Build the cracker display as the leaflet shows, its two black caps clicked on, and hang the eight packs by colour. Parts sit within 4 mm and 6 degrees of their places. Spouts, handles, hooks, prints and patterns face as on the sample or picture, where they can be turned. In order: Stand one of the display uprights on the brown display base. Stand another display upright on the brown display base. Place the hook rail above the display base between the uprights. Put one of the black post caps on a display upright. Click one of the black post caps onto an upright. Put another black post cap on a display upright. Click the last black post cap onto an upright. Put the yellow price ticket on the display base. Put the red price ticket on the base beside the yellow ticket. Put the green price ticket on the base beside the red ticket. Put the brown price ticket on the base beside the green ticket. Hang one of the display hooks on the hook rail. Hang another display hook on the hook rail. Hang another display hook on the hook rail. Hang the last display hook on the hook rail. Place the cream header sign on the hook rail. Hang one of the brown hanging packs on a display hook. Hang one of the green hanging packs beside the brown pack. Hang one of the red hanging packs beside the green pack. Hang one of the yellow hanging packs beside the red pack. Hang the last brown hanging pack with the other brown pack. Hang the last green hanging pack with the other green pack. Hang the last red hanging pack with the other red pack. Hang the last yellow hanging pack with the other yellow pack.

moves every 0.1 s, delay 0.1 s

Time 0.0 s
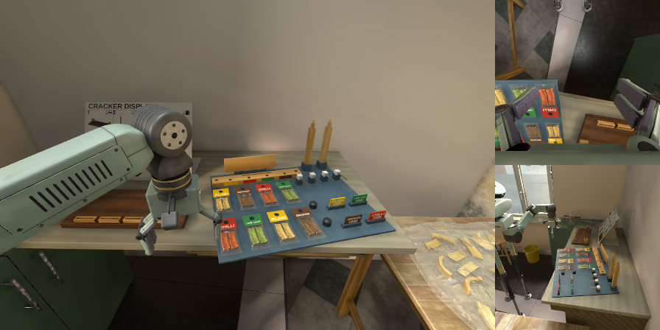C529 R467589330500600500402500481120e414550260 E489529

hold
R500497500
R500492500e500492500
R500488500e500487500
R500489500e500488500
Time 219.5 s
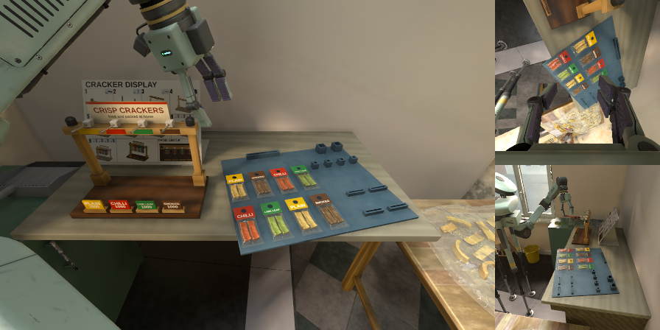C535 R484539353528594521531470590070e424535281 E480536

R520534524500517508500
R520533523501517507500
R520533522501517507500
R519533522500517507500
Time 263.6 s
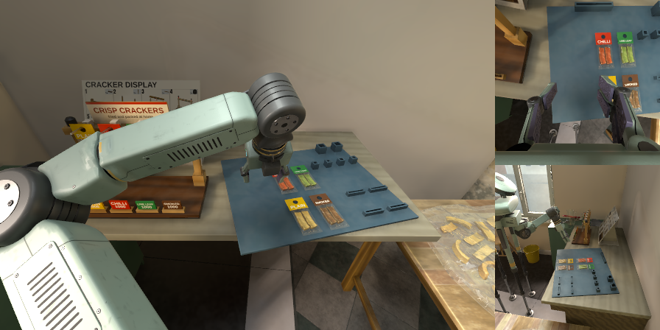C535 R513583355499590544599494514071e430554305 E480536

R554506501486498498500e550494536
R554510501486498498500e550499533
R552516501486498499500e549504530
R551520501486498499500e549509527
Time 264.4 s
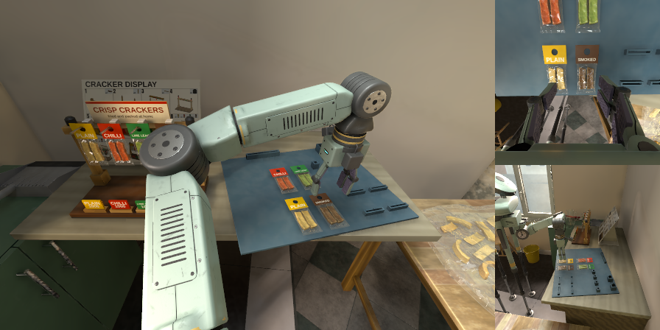C535 R556595356499600504598500521071e471554330 E480536

R506522501
R502515500
R500507499
R499503500
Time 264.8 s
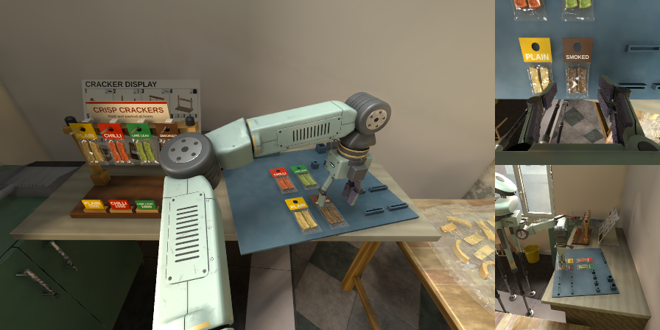C535 R560604356500600500598500522071e475558332 E480536

hold
hold
hold
R500506500
R501512500
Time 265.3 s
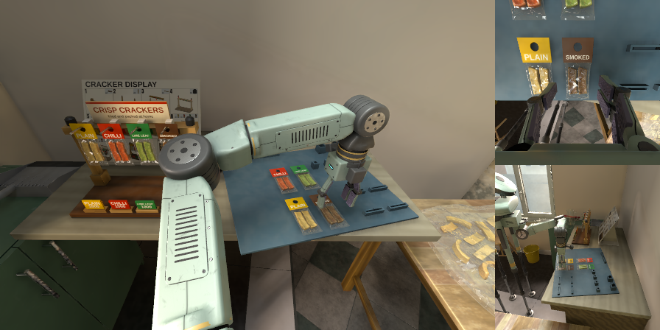C535 R560605356500600500598500522071e474559332 E480536

R500520500
R500523500
R500520500
R500514500
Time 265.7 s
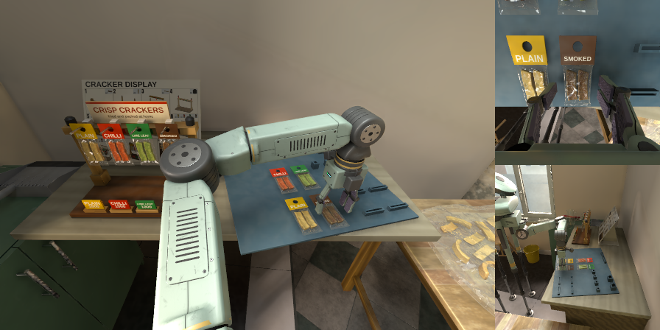C535 R560612356500600500598500522071e473562333 E480536

hold
hold
R500500500
R500500500499500500485
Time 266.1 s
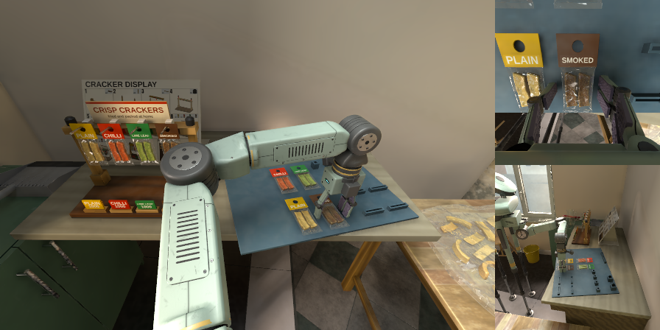C535 R560616356500600501598500522071e473564333 E480536

hold
hold
hold
hold
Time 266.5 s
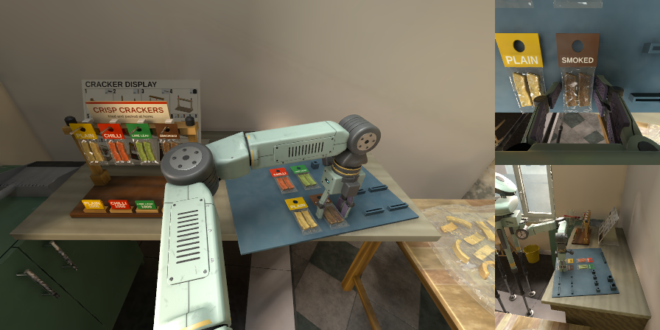C535 R560616356500600500598500522056e473564333 E480536

hold
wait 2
R500493500
R500484500
R498474500501500500500
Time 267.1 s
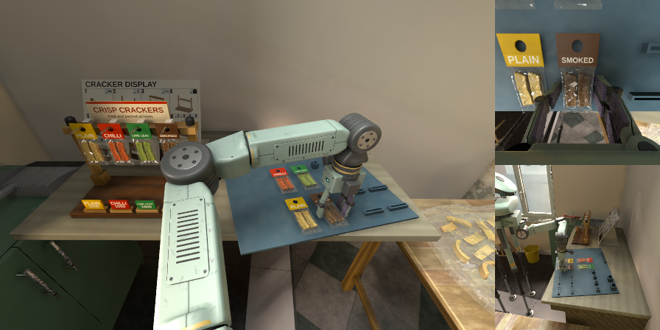C535 R560614356500600500598500522056e473564333 E480536

R495467499e498486496
R486466498503501500500e488485493
R476469497506501500500e478484489
R463473495508501501500e465485484
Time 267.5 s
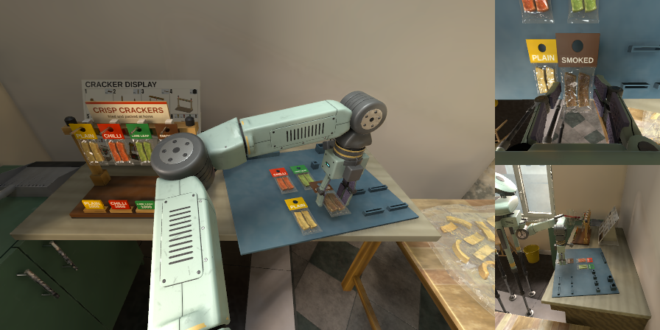C535 R556601355500600503598499521056e471558331 E480536

R453478494510502501500e454488478
R447480494511502500500e449491473
R446482494511501500500e449496470
R446483494512501501500
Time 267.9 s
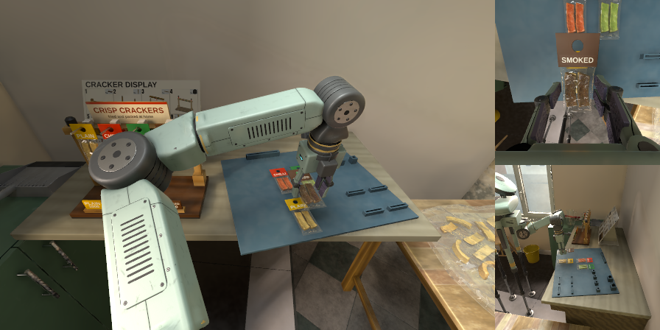C535 R536592353501598519598496518056e453553322 E480536

R447486495512502502500
R445488496512502502500
R445490498512502501500e455514459
R444492499513501501500e455521455
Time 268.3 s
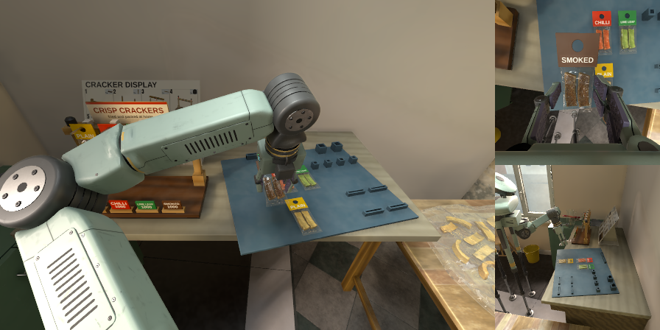C535 R516586351500594534599495515056e432553307 E480536

R445494499513501501500e460525453
R443495499513501502500e462528448
R443495499513502502500e467534447
R444495500514502502500
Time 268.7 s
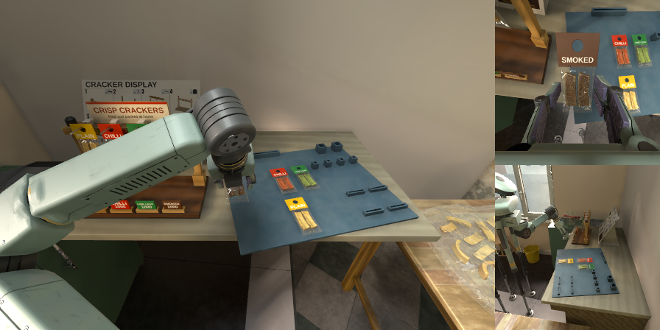C535 R489583351500584554599493511056e415564286 E480536

R445495500514501501500
R445495499513501501500
R445495500514501502500
R454496502515501502500
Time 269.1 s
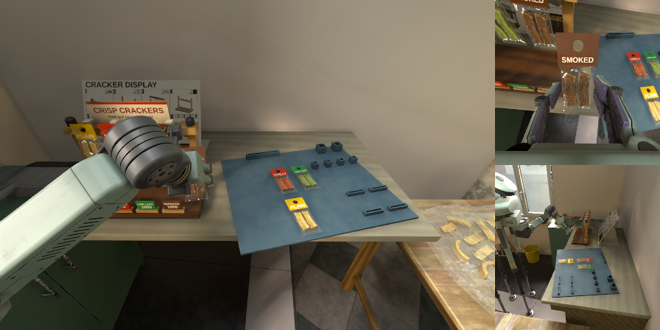C535 R465581350500572570599492507056e405582263 E480536

R465497505516501502500
R476497508518501503500
R484498510519501503500
R490498511519501503500
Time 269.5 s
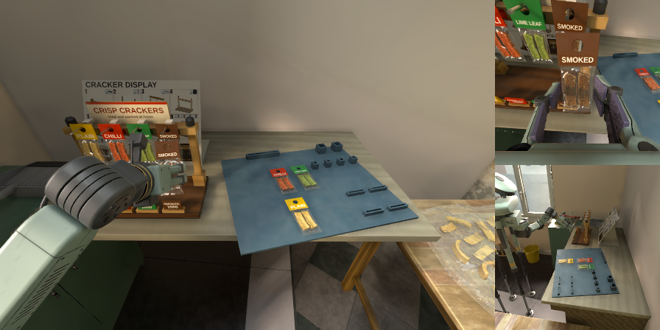C535 R452579353500552585600494504056e406601247 E480536

R492498512520501502500
R495498512520501502500
R495499512520501503500
R496499511519501503500
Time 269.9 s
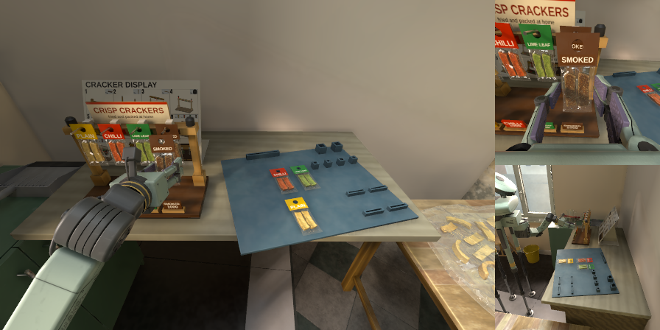C535 R449579358500526597600497501056e413621242 E480536

R496498511518501502500
R497498511515500502500
R497499510510500501500
R499500506505500501500
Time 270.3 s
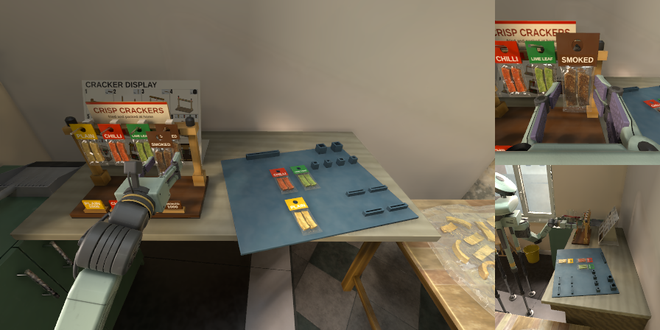C535 R447578363500503600600501500056e424639241 E480536

hold
hold
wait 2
R500501504500500499500
R500501509
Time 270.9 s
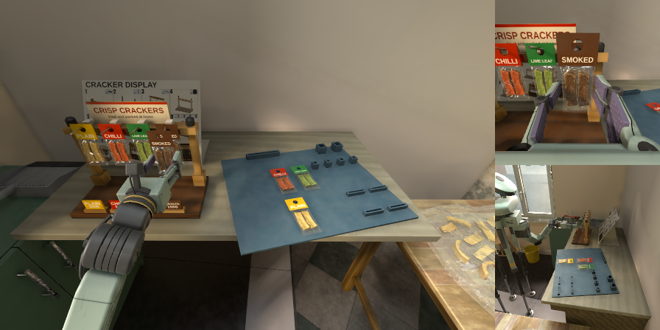C535 R447578364500500600600501500056e426642242 E480536

R500501512500500499500
R500501513
R500502512
R500502511
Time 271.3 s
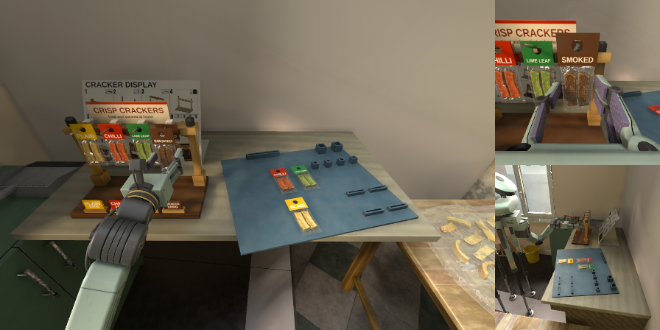C535 R447578367500500600600500500056e426642246 E480536

R500503508
R500503506
hold
hold
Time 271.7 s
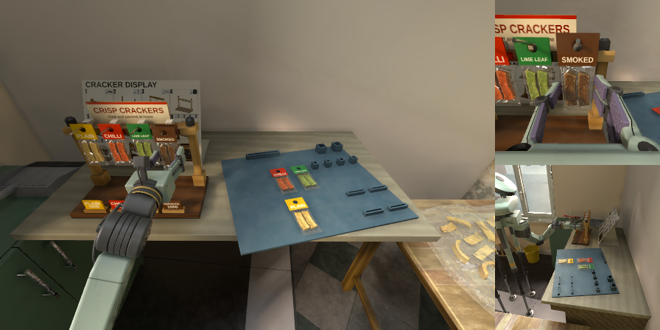C535 R447580372500500600600500500056e426642248 E480536

hold
R500500500500500500505
hold
hold
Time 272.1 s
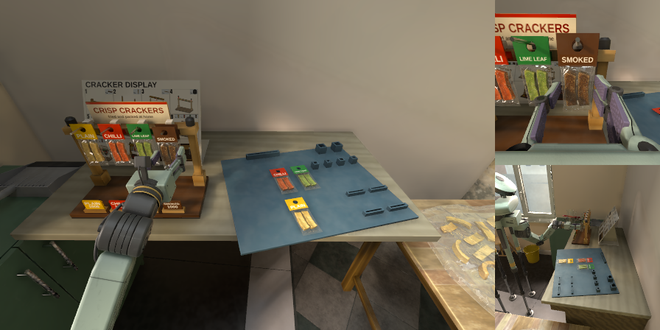C535 R447580372500500600600500500059e426642249 E480536

hold
hold
hold
hold
R500500493e499499493
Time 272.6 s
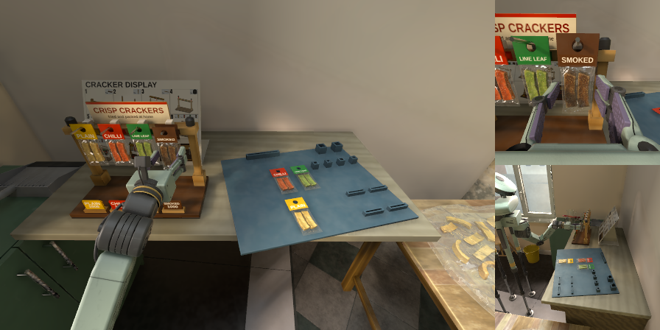C535 R447580372500500600600500500062e426642249 E480536

R500500485e500500486
R503499480497499499500
R507499480494499499509
R513498486488500499500
